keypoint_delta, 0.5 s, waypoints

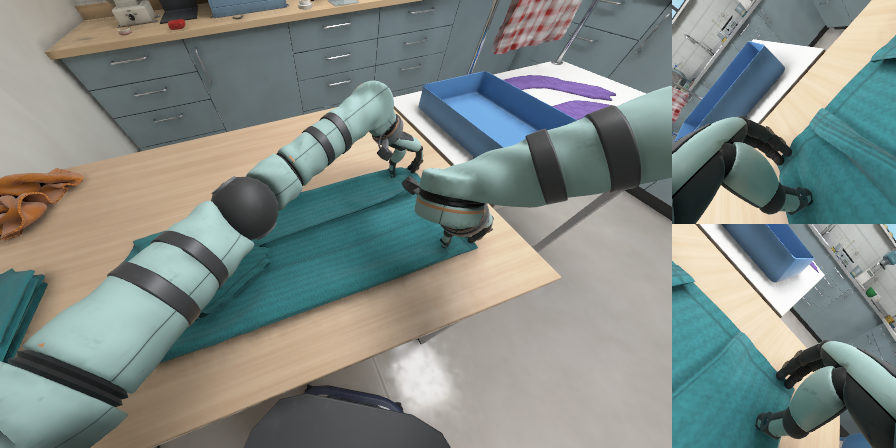R 219 388 235, 0 100 0, 95 0 32, 40, tips 12 13 105, 18 66 105, 4 66 105. L 148 389 438, 0 100 0, -95 0 -32, 39, tips 13 -13 105, 18 -66 106, 4 -65 105. Base. Head 9 36. Camera 405, -4 81 59, 100 5 0

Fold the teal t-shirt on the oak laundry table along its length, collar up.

R500503501496500497505500502t500500500i499500500m500500500 L500505500496499499504500502t500501499i500500500m500498500 B500500500
